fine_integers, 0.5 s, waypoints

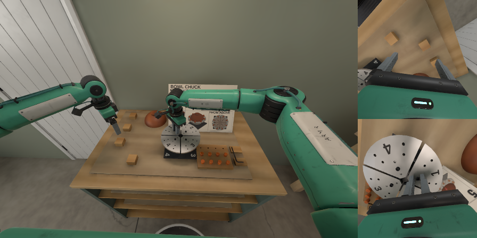R 595 37 113, 0 1 -100, 78 62 0, 16. L 546 342 186, -1 0 -100, 70 71 0, 104. Base. Camera 140 5 604, 75 3 -66, 3 -100 0
59486,3660,11311,-13675,-28251,-87,1646,54573,34214,18627,-11855,-29023,15,10433,0,0,0

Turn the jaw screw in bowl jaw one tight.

59531,3631,11314,3226,-31294,-138,1643,54566,34229,18602,-12054,-28963,-33,10433,16,-27,-2
